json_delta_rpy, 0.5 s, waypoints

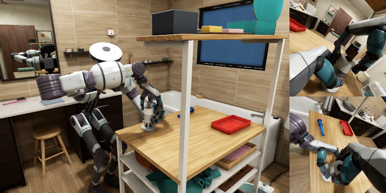R 652 -95 129, -15 -13 -98, 80 56 -19, 52, tips 22 21 153, 30 92 154, 6 94 155. L 656 -100 66, 1 -91 -41, -100 -1 0, 44, tips 23 -22 153, 30 -86 155, 6 -88 154. Camera 1319 -942 519, -61 74 -28, 77 63 -2

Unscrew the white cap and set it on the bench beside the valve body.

{"right": {"position": {"x": -3.0, "y": -0.7, "z": 0.0}, "rotation": {"roll": 0.7, "pitch": 0.7, "yaw": 53.6}, "grip": 0.32, "thumb": {"thumb_x": 1.2, "thumb_y": 26.3, "thumb_z": -5.1}, "index": {"index_x": -0.7, "index_y": -17.0, "index_z": -3.3}, "middle": {"middle_x": 0.5, "middle_y": -9.8, "middle_z": -2.3}}, "left": {"position": {"x": -0.6, "y": -0.2, "z": -0.3}, "rotation": {"roll": -0.1, "pitch": -0.1, "yaw": -0.1}, "grip": 0.25, "thumb": {"thumb_x": 0.7, "thumb_y": -26.7, "thumb_z": -5.6}, "index": {"index_x": -0.1, "index_y": 19.3, "index_z": -5.9}, "middle": {"middle_x": -0.3, "middle_y": 8.2, "middle_z": -1.9}}}
